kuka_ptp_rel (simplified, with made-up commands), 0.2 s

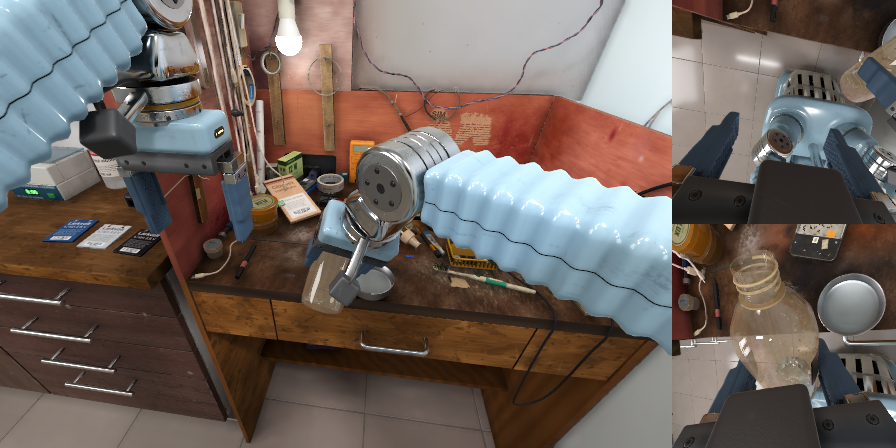R joints -78 8 -31 100 -13 57 47, 397 62 103, 38 36 -85, 11 -93 -35, 63. L joints 64 -18 70 73 -3 115 3, 321 207 213, 0 0 -100, 0 -100 0, 94. Torso joints 247. Camera 59 12 408, 82 11 -57, 14 -99 0

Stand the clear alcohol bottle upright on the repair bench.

R: PTP_REL {A1 -1.15, A2 0.44, A3 0.04, A4 1.42, A5 -6.82, A6 -5.33, A7 1.47}
R: GRIP(57.3)
